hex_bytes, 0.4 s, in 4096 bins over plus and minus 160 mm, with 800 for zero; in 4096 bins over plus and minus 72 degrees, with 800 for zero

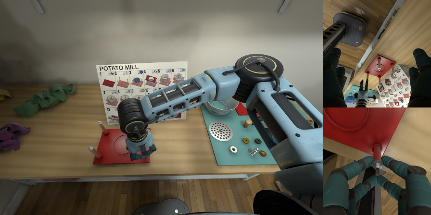R -69 467 183, 0 100 -1, 91 0 42, 8, tips 19 -12 130, 19 13 130, -19 5 128, -19 -5 128. L -496 250 37, 21 97 12, -51 0 86, 112, tips 19 66 131, 19 -66 131, -19 -66 131, -19 66 131. Base. Camera 1412, 0 76 65, 100 0 0

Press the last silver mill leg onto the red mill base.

7F780B72A800800800D828016A18A38009F891780099C8EE8006648EF800800800800800800000800800800800800800800800800800800800800800800
